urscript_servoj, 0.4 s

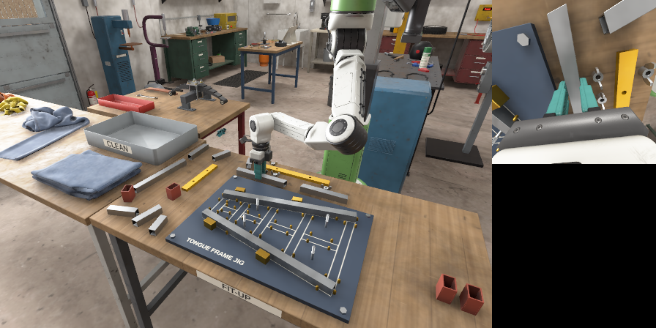R joints -23 59 130 130 139 85 -31, 529 -232 27, 0 0 -100, -100 1 0, 25. Torso joints 540. Base. Camera 1439 200 658, -76 -42 -50, -48 88 -1
servoj([-0.3938, 1.0338, 2.2741, 2.2739, 2.4208, 1.4780, -0.5434])
rq_move(188)
set_torso([0.540])
set_base([0.000, 0.000, 0.0000])

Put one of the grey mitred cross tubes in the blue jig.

servoj([-0.3941, 1.0537, 2.2487, 2.3138, 2.3946, 1.5035, -0.5502])
rq_move(255)
set_base([0.000, 0.000, 0.0002])
